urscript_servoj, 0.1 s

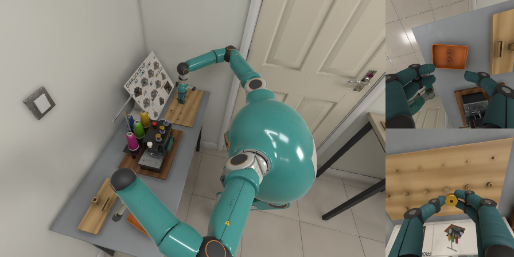R joints 99 84 -73 106 94 -82 -44, 506 -310 83, 1 -1 -100, 0 100 -1, 15, tips 0 -15 145, 12 17 147, -12 16 147. L joints 82 111 -52 112 -73 86 15, 422 433 170, 1 1 -100, 98 -21 0, 50, tips 0 34 131, 12 -33 132, -12 -33 132. Torso joints 369. Base. Camera 179 618 918, 17 -64 -75, -95 -30 4
servoj([1.7350, 1.4619, -1.2740, 1.8490, 1.6354, -1.4296, -0.7748]) # right
rq_move(225) # right
set_thumb([0.000, -0.015, 0.145]) # right
set_index([0.012, 0.017, 0.147]) # right
set_middle([-0.012, 0.016, 0.147]) # right
servoj([1.4362, 1.9398, -0.9012, 1.9605, -1.2797, 1.4951, 0.2557]) # left
rq_move(155) # left
set_thumb([0.000, 0.034, 0.131]) # left
set_index([0.012, -0.033, 0.132]) # left
set_middle([-0.012, -0.033, 0.132]) # left
set_torso([0.369])
set_base([0.000, 0.000, 0.0000])

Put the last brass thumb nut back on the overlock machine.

servoj([1.8086, 1.4345, -1.2171, 1.8613, 1.6842, -1.5338, -1.0746]) # right
rq_move(255) # right
set_thumb([0.000, 0.001, 0.138]) # right
set_index([0.012, 0.004, 0.142]) # right
set_middle([-0.012, 0.003, 0.142]) # right
set_index([0.012, -0.033, 0.131]) # left
set_middle([-0.012, -0.032, 0.131]) # left
